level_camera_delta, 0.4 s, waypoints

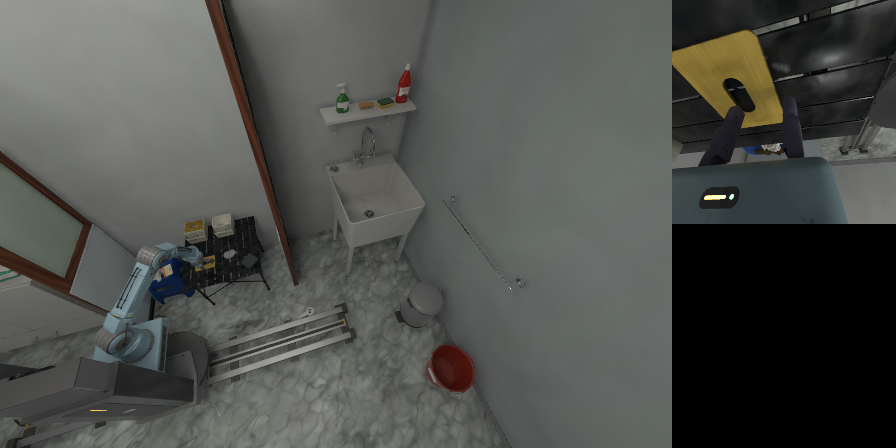R -899 1558 792, 0 100 0, 29 0 -96, 48. Base. Camera 2057, 0 80 60, 100 0 0

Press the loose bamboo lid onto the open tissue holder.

R500509502
